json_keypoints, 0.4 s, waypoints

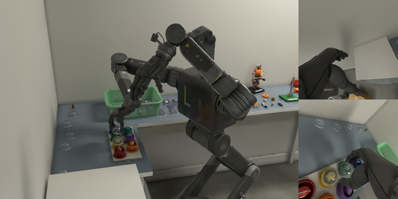R 375 -275 104, 1 -1 -100, 28 -96 1, 47, tips 15 15 124, 24 77 125, 6 77 125, -10 42 56, -22 42 51. L 484 198 517, 0 0 -100, -100 0 0, 96, tips 15 12 123, 21 -106 124, 4 -106 125, -13 -107 122, -28 -104 102. Base. Camera 1013 1034 952, -49 -76 -42, -84 54 0
{"right": {"points": [374.4, -274.6, 223.6, 366.2, -243.2, 103.3, 384.7, -307.6, 103.9], "thumb": [14.8, 15.1, 124.4], "index": [23.9, 76.6, 125.4], "middle": [5.9, 77.5, 125.0], "ring": [-10.4, 42.2, 55.8], "little": [-21.9, 41.7, 51.0]}, "left": {"points": [483.9, 198.7, 636.6, 425.7, 198.3, 516.7, 541.7, 198.5, 516.5], "thumb": [15.1, 12.0, 123.1], "index": [21.1, -105.7, 124.2], "middle": [4.0, -106.2, 125.3], "ring": [-12.5, -106.9, 121.5], "little": [-28.1, -104.4, 102.2]}, "base": [0.0, 0.0, 0.000]}

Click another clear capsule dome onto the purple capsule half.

{"right": {"points": [309.6, -259.8, 203.7, 303.1, -234.6, 83.7, 315.7, -285.2, 83.7], "thumb": [17.4, 50.8, 114.2], "index": [22.2, 58.9, 122.0], "middle": [5.3, 59.9, 120.2], "ring": [-10.6, 42.5, 55.5], "little": [-21.5, 41.6, 50.9]}, "left": {"points": [483.8, 198.8, 636.5, 425.7, 198.5, 516.6, 541.7, 198.6, 516.5]}, "base": [-0.1, 0.3, 0.000]}
